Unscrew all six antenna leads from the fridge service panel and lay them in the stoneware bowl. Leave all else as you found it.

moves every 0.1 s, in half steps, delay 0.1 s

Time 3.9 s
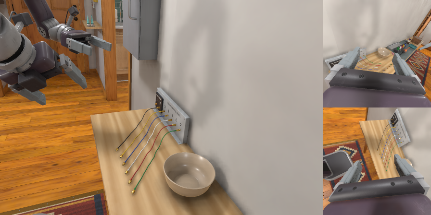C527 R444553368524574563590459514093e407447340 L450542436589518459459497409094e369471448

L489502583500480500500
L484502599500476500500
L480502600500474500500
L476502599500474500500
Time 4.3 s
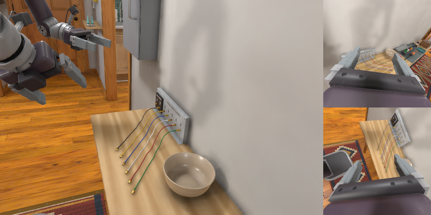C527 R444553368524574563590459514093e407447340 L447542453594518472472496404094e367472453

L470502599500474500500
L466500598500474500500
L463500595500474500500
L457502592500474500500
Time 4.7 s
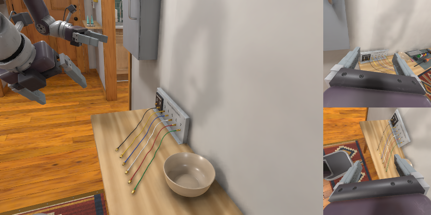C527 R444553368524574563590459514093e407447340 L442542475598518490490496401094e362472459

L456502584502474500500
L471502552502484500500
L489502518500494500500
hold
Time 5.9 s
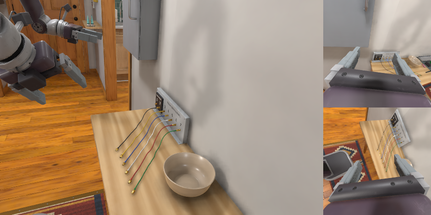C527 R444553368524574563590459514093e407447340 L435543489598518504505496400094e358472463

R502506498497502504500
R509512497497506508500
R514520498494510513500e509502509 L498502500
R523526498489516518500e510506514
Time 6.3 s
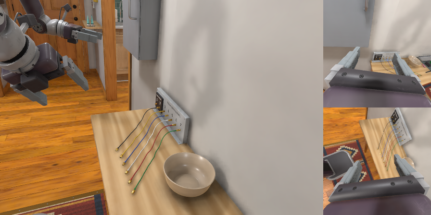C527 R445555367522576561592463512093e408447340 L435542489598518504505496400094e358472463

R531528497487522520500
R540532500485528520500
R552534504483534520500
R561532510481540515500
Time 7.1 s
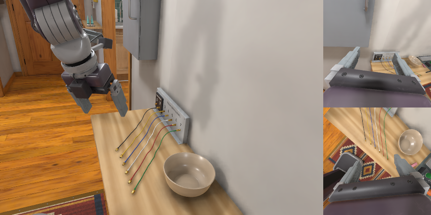C527 R470567371525592530593486466093e423452351 L435543489598518504505496400094e357472463

R584498568503556484500
R578490579509556479500
R571480588518554477500
R560472595524548476500e473538542
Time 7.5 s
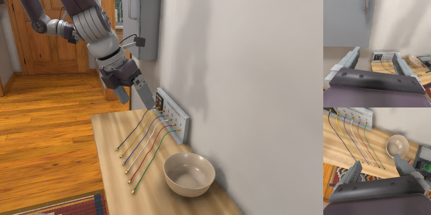C527 R489566386545587518569479430093e425459363 L435543489598518504505496400094e357472463

R548468595528542476500
R553462612537544471500
R546460619543540472500e490526549
R522466591535526481500e490512535
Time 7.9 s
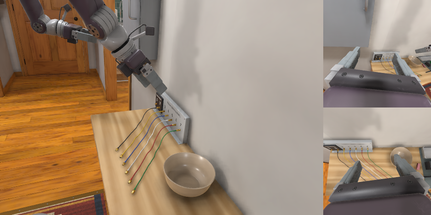C527 R500560406564575517541485410093e421466372 L435543489598518504505496400094e357472463

R510474562529518486500
R503480543522512489500
R500488524513506494500
hold
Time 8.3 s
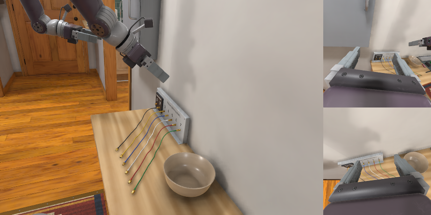C527 R503554418573565521529499404093e419469379 L435543489598518504505496400094e357472463

R500502500
hold
hold
hold
hold
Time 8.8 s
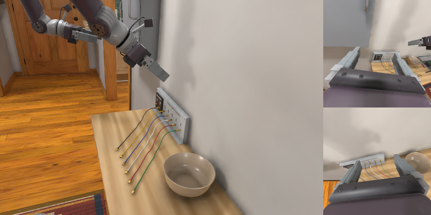C527 R503554419573564522529500404093e419470379 L435543489598518504505496400094e357472463

hold
R497502495
hold
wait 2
R498508498 L498506498
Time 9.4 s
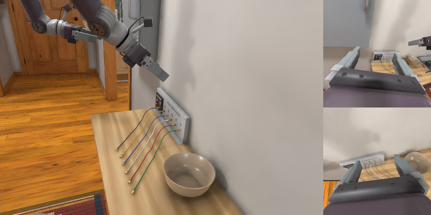C527 R503554419573564522529500404093e419470379 L435543489598518504505496400094e357472463

R498518498e502512500 L498518498e502512500
R498532498e502526500 L498530498e500526500
R498544498e502536500 L498542498e500536500
R498548498e502542500 L498548500e502542502
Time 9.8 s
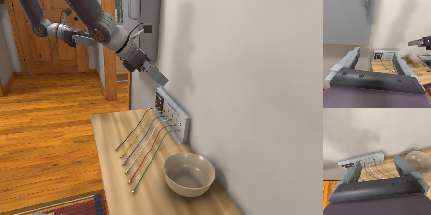C527 R503560419573565522529500404093e419473379 L435547489598518504505496400094e358475463

R498546498e500542500 L500548500e502542500
R498546498e500542500 L498546498e500542498
R498546498e500542500 L498546498e500542498
R498544498e500542500 L498544498e498540498
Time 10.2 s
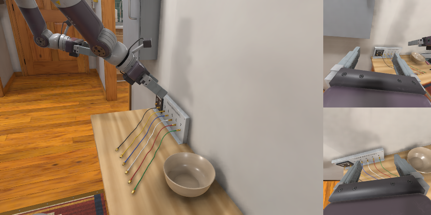C527 R503570419573565522529500404093e419483379 L435558489598518504505496400094e358485464

R498544498e500542500 L498544500e498540498
R498546498e500542500 L498546500e498542498
R498546498e500542500 L498544498e498542498
R498542498e500540500 L498542498e498538498
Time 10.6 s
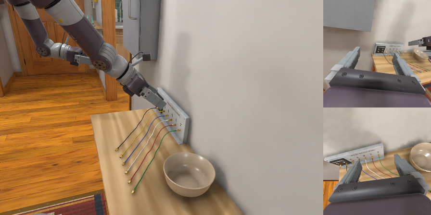C527 R503580419573565522529500404093e419493379 L435568489598518504505496400094e358495464

R498542498e500538500 L498542498e500538498
R498542498e500538500 L498542498e500538498
R498536498e498534500 L500536498e497534495
R498522498e498522498 L500522500e493524491
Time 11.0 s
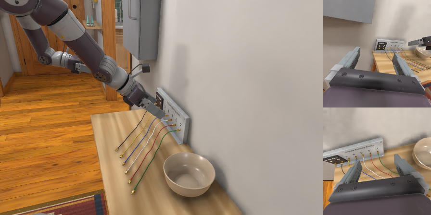C527 R503589419573565522529500404093e419502379 L435577489598518504505496400094e358504464

R498510498 Le495510495
hold
hold
L498504498
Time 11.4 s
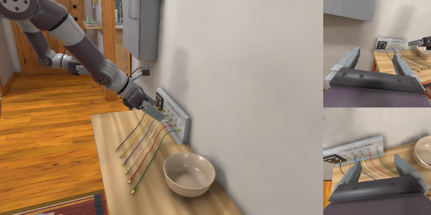C527 R503590419573564522529500404093e419505379 L435578489598518504505496400094e357507463

hold
R502504500500500500483
R514516502500498500500
R530530505500494500460
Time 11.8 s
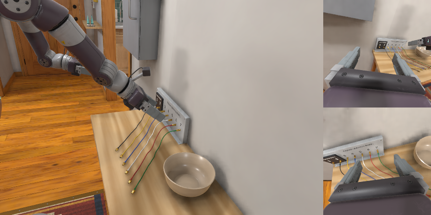C527 R503591419573564522529500404078e419506379 L435578489598518504505496400094e357508463

R543542509502492500470
R549550512502492498470
R548556514500492498500
R544556515502494498500
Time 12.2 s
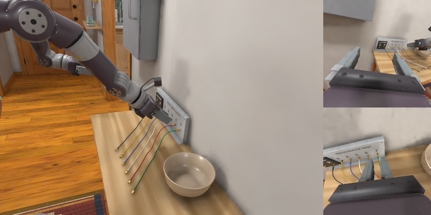C527 R513600421572565526534500406022e426516380 L435578489598518504505496400094e357508463

R537552512506498501500
R525548510508500501500
R515538508506500501500
R506528503504500501500
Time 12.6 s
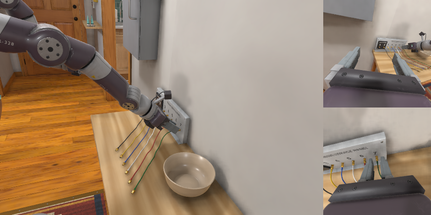C527 R521611424571564529535504406022e432530381 L435578489598518504505496400094e357507463

R500514500
hold
hold
hold
hold
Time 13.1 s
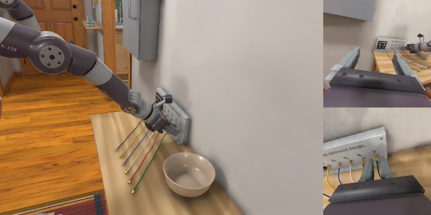C527 R521614424571564530535505406022e433534381 L435578489598518504505496400094e357507463

hold
R500502500
hold
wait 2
R504508501504500501494
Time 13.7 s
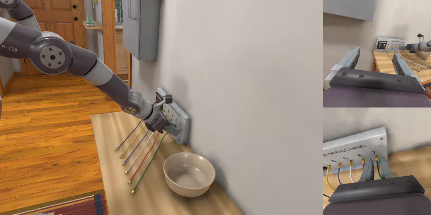C527 R522614424571564530535505406022e433534381 L435578489598518504505496400094e357508463

R508514503506500501478
hold
hold
hold
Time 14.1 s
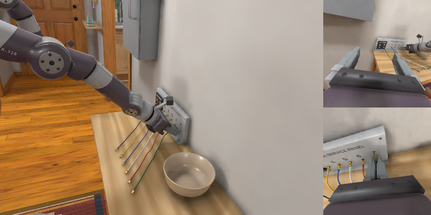C527 R522615425571563531535507407007e433538381 L435578489598518504505496400094e357508463

R502508500498500500500
R504508501486500496500
R504508501473500490500
R504508499466498486500
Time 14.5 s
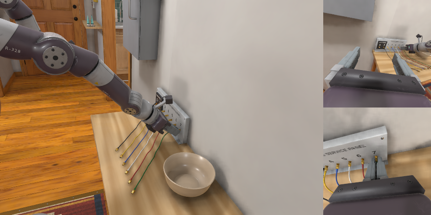C527 R522615424572564526534500406007e435535383 L434578489598518504505496400094e357508463

R502508498464498486500
R502508498464498486500
R502506498467498489510
R502508498479498493505
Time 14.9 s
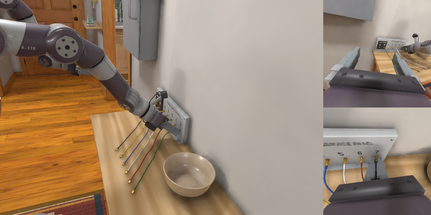C527 R523615424579561509533471410011e437531391 L435578489598518504505496400094e357508463

R500502500
R495488507504500501500
R494480511512500504500
R500484502513500506500
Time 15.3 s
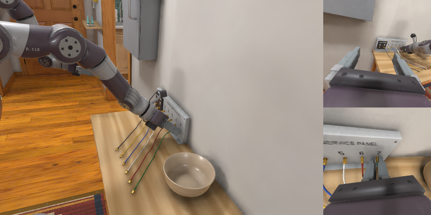C527 R523614425580560507533467412012e437531394 L435578489598518504505496400094e357507463

R504496490511500506500
R504518486510500504500
R502536488512500504500
R498530500512500504500
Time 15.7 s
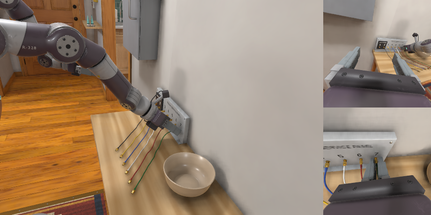C527 R524615424578562512534476409012e438530391 L435578489598518504505496400094e357508463

R492512511511498506500
R492484513512498504500
R494466509512500504500
R498470500512500504500
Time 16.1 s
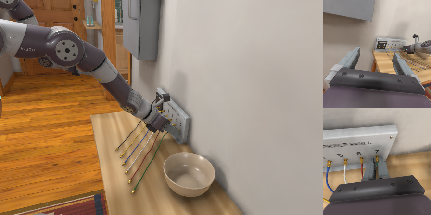C527 R523615425575563518534485407013e437532389 L435578489598518504505496400094e357508463

R504488490512498504500
R504518486511498506500
R501536492511500506500
R495530503510500504500
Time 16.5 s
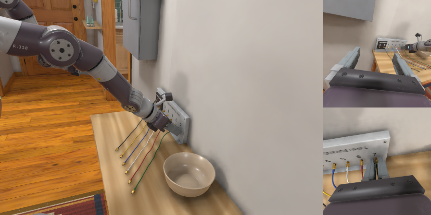C527 R523615424573564524536494407012e437531386 L435578489598518504505496400094e357508463

R492510513510500504500
R492482511
R494464501
R497472493
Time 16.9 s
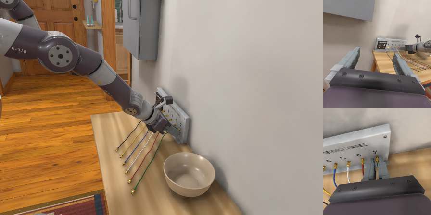C527 R523615425572564527535500406012e436534385 L435578489598518504505496400094e357508463

R502494488
R504520488
R503538494
R497530506
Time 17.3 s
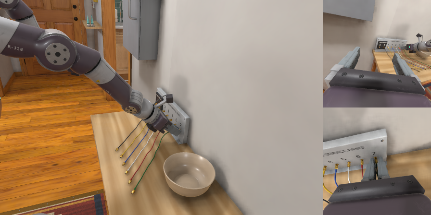C527 R523615424572564527535500406012e435533383 L435578489598518504505496400094e357508463

R494508511
R492480509
R496464501
R501470494
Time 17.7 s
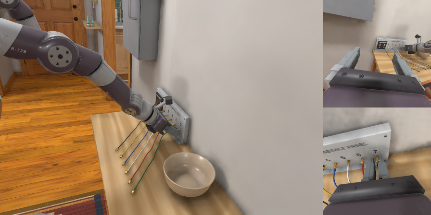C527 R523615425572564527535500406012e436534384 L435578489598518504505496400094e357508463

R504492486
R504512488
R501522496
R498518500
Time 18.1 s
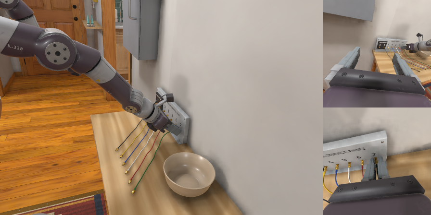C527 R523614424572564527536500407012e435533383 L435578489598518504505496400094e357508463

R495506503
R495500503
hold
hold
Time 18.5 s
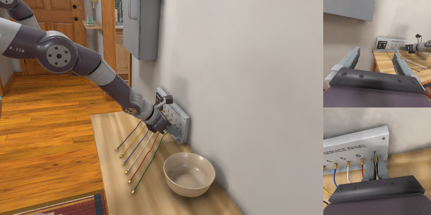C527 R523615425572564527535500406012e435534384 L435578489598518504505496400094e357508463

R496502497502500500488
hold
hold
hold
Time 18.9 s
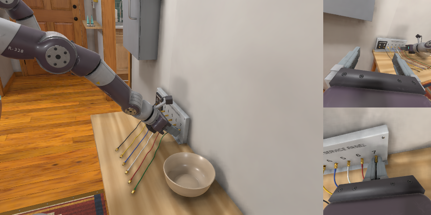C527 R523616425572564527535501406007e435534383 L435578489598518504505496400094e357508463

hold
R494500497
R489500494
hold
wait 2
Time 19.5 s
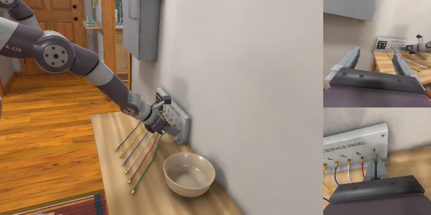C527 R521615424572564528535501406007e434534383 L435578489598518504505496400094e357508463

R487500494
R474496486
R467488477
R467482468500502500500
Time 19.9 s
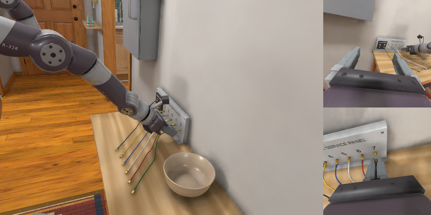C527 R519615423572564528535501406007e432533382 L435579489598518504505496400094e357508463

R467474454500506500500
R469468440500510500500
R473460429500516502500
R476454421498522502500
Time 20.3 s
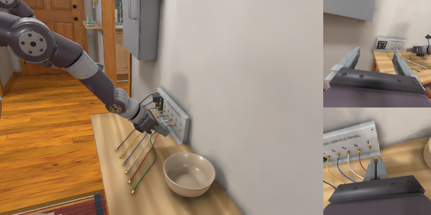C527 R511609414573563525532501405007e425526376 L435578489598518504505496400094e357508463

R481448414498526502500
R486442409500528500500
R491436405500530500500
R495432404498530500500
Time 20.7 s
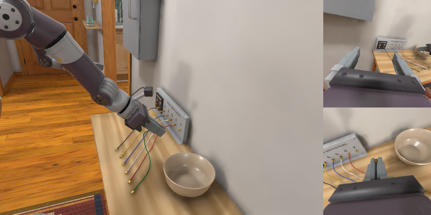C527 R506598397576564512515501401007e419512370 L435578489598518504505496400094e357508463

R494428410498530502500
R492426414498530502500
R489422419498530500500
R488418425500528500500
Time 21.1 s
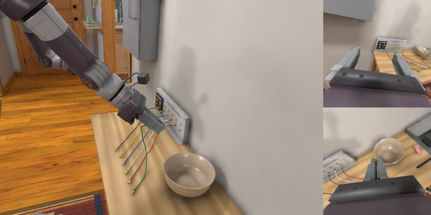C527 R504582378577564496494501400007e414497364 L435578489598518504505496400094e357508463

R489412431500528502500
R492408438500528502500
R501408445498524500500
R510408451498520500500
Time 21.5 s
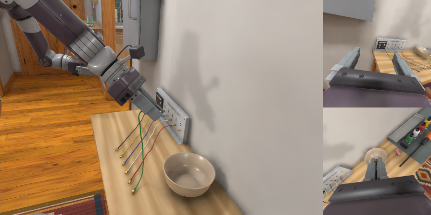C527 R502563363574564481474501403007e407483359 L435578489598518504505496400094e357508463

R525410459500518500500
R540416468500516500500
R557430475498512500500
R568446482
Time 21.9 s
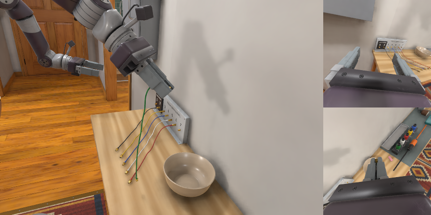C527 R506543355571565471462501408007e405477357 L435578489598518504505496400094e357508463

R571462489500502498500
R570470493
R565480496
R559490497
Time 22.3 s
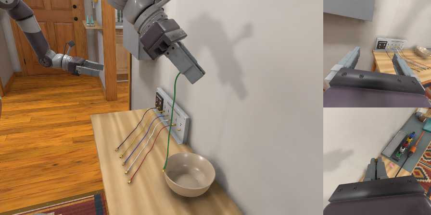C527 R522534352569565469459500409007e416480358 L435578489598518504505496400094e357508463

R547496499
R534500501
R522502501
R516504501
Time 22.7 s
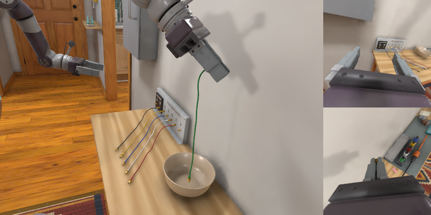C527 R533533352570565469459501409007e425485359 L435578489598518504505496400094e357508463

hold
hold
hold
hold
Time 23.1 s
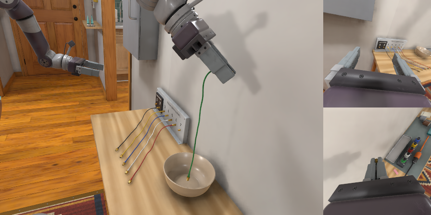C527 R535533352570564469459501409007e427487359 L435578489598518504505496400094e357508463

R498500500
hold
hold
hold
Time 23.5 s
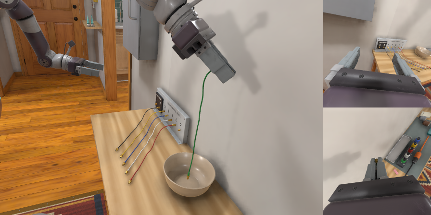C527 R535533352570564469459501409007e427487359 L435578489598518504505496400094e357508463

hold
hold
hold
hold
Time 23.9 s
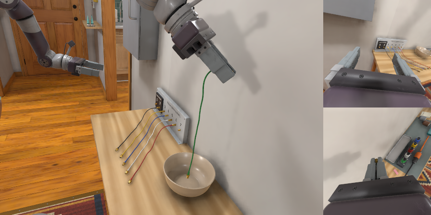C527 R535533352570564469459501409007e427487359 L435578489598518504505496400094e357508463

hold
hold
hold
hold
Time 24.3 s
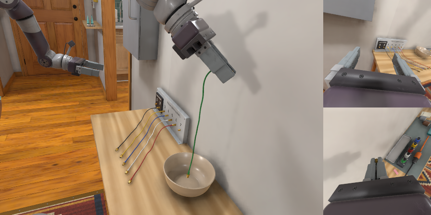C527 R535533352570564469459501409007e427487359 L435578489598518504505496400094e357508463

R496504499
R494520499
R490540496
R493560491
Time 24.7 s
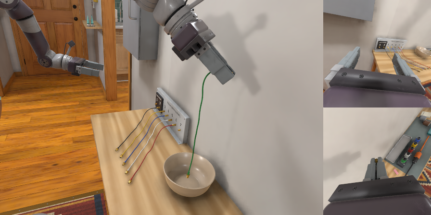C527 R535535352570564469459501409007e427487359 L435578489598518504505496400094e357508463

R500570488
R517570480
R536566477
R550558480
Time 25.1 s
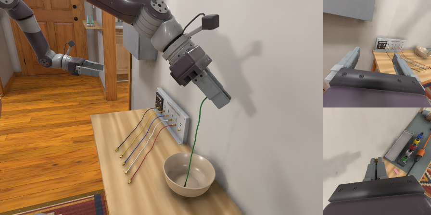C527 R536548349570565469459501409007e431490358 L435578489598518504505496400094e357508463

R555554486
R545552511
R529554537
R510552554
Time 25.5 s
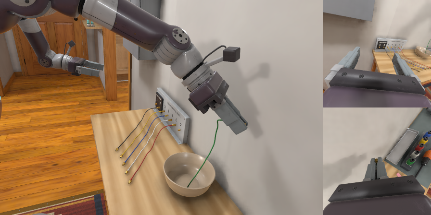C527 R547561347569565469459501409007e442502358 L435578489598518504505496400094e357508463

R494550564
R481548568
R473548567500500500500
R466548563502500502500
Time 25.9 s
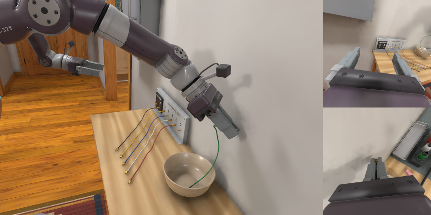C527 R548572360570564469459501409007e444509365 L435578489598518504505496400094e357508463

R459550556501500504500
R447554540503500507500
R439558525503500507500
R437558504503500507500
